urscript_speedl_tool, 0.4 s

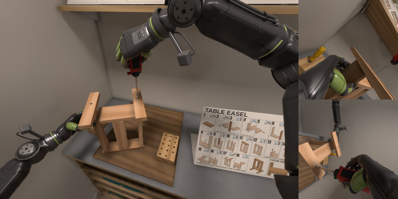R -51 154 406, -14 71 69, -96 7 -27, 35, tips 11 20 124, 23 70 125, 4 70 125, -12 70 121, -28 68 109. L -242 388 363, 98 0 21, 21 2 -98, 53, tips 16 -14 124, 21 -82 125, 4 -82 125, -12 -82 122, -27 -77 109. Base. Head -13 38. Camera 640, 0 61 79, 100 0 0

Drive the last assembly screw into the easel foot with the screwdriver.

speedl(in_tool([0.006, 0.000, 0.003, 0.00, 0.00, 0.00]), a=5) # right
rq_move(202) # right
set_thumb([0.001, 0.002, 0.000]) # right
set_index([0.000, 0.000, 0.000]) # right
set_middle([0.000, 0.000, 0.000]) # right
set_ring([0.000, 0.000, 0.000]) # right
set_little([-0.002, 0.003, 0.001]) # right
speedl(in_tool([0.000, 0.000, 0.000, 0.00, 0.00, 0.00]), a=5) # left
rq_move(153) # left
set_thumb([0.000, 0.000, 0.000]) # left
set_index([0.000, 0.000, 0.000]) # left
set_middle([0.000, 0.000, 0.000]) # left
set_ring([0.000, 0.000, 0.000]) # left
set_little([0.000, 0.000, 0.000]) # left
set_base([0.000, 0.000, 0.000])
set_head([0.00, 0.00])
